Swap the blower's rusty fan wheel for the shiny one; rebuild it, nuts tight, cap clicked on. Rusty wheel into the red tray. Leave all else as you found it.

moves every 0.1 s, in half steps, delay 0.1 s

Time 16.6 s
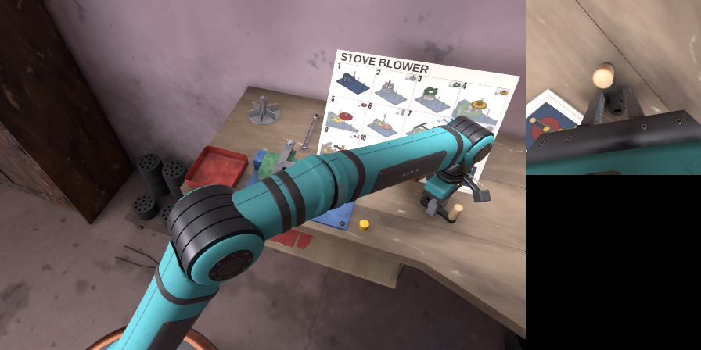C551 R597695375504600495421500439034

R488440506500514500500
R462416516500546500500
R436406530500582500490
R413412541502612501500
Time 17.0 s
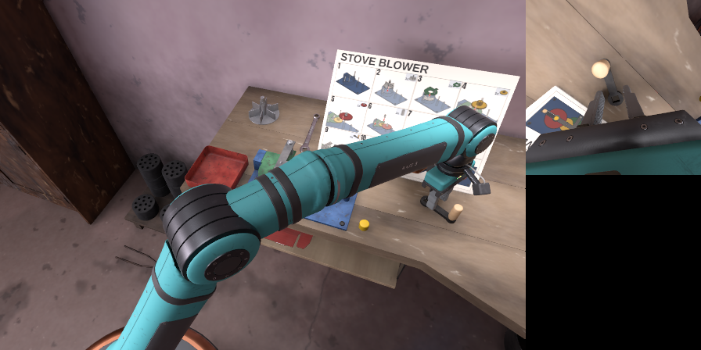C551 R593686377503600494411500454029

R400422545502628501500
R396436548502634501500
R396444549502636500500
R395450547502636500500
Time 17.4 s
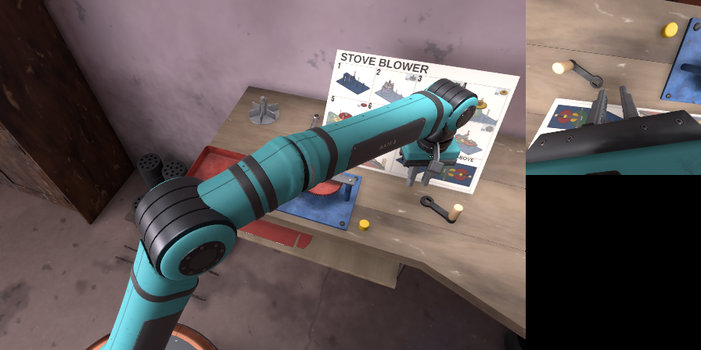C551 R578675384499600494402500521024

R396454549502636500500
R394458548502636499500
R394462549502636499500
R394464547501636499500
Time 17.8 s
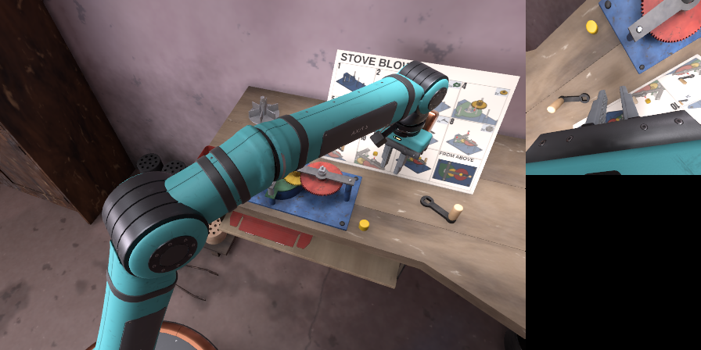C551 R563669392496600497441500580024

R394468549501636498500
R394470548501638498500
R395474549499638498500
R395478548498638498500
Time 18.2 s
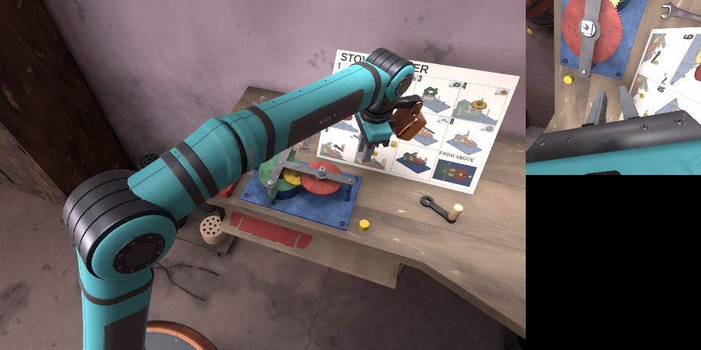C551 R547665399497600500509500600024

R394480550500636498500
R396484550499636498500
R395486549499636498500
R395492550497636500500
